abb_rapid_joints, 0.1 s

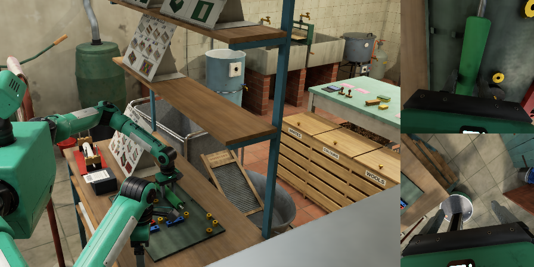R joints 71 53 -52 116 -90 115 -120, 505 -279 1186, 0 0 -100, 0 -100 0, 110. L joints 72 64 -97 95 80 -68 -27, 550 428 892, 0 -1 -100, -87 -49 1, 43. Torso joints 748. Base. Camera 621 -1097 1957, 5 90 -44, 100 -5 0
T_ROB_R: MoveAbsJ [71.5,52.8,-52.3,116.3,-90.3,115.2,-120.2], vmax, fine, tool0;
T_ROB_R: g_MoveTo 110.0;
T_ROB_L: MoveAbsJ [72.1,64.2,-97.2,95.2,79.8,-67.6,-26.9], vmax, fine, tool0;
T_ROB_L: g_MoveTo 43.5;
Set_torso [747.7];
Set_base [0.0,0.0,0.0];

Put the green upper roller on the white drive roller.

T_ROB_L: MoveAbsJ [72.1,64.1,-97.1,95.2,79.8,-67.7,-26.9], vmax, fine, tool0;
T_ROB_L: g_MoveTo 29.4;
